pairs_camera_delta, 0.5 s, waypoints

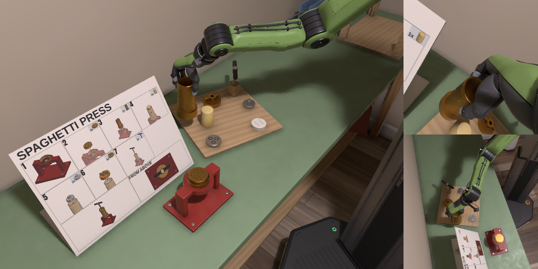R -49 -146 1055, -2 73 68, -75 -46 48, 51, tips 15 14 124, 21 79 126, 4 79 126, -12 73 121. Base. Camera 796, -1 -73 -68

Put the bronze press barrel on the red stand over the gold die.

position x=+23 y=+77 z=-171 rotation rx=+0.6 ry=-22.1 rz=-26.7 grip=-15 thumb thumb_x=+2 thumb_y=+32 thumb_z=-7 index index_x=-1 index_y=-20 index_z=-4 middle middle_x=+0 middle_y=-12 middle_z=-3 ring ring_x=+0 ring_y=+0 ring_z=+0 | base forward=+0 left=+0 turn_left=+0.0
